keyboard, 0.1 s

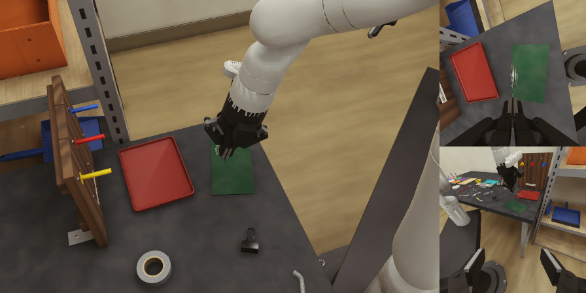R 298 569 806, -57 56 -60, -69 6 72, 85. L 9 650 517, -26 96 1, 96 26 5, 0. Camera 1607, -1 78 63, 100 1 0

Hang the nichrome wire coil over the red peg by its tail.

L> a7 r9 s2 k1 q2 j3
